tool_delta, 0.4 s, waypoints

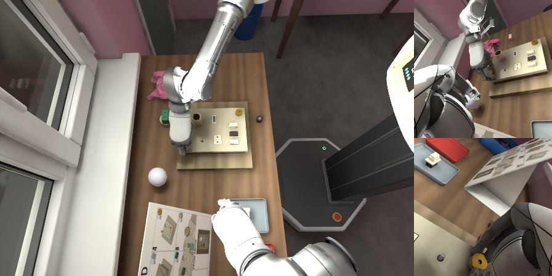R -89 786 298, -2 100 1, -7 1 -100, 16, tips 16 35 133, 26 68 135, 7 67 135, -11 47 60. L 47 583 22, 0 100 0, 51 -1 -86, 73, tips 9 10 133, 16 -111 135, 7 -47 80, -11 -43 71. Base. Camera 871, -3 93 37, 100 3 0

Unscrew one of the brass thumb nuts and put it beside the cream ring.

R500500500499501459499t500499500i500500500m500500500r500499500 L499500500500500500499t500499500i500498500m500500500r500500500 B500500500
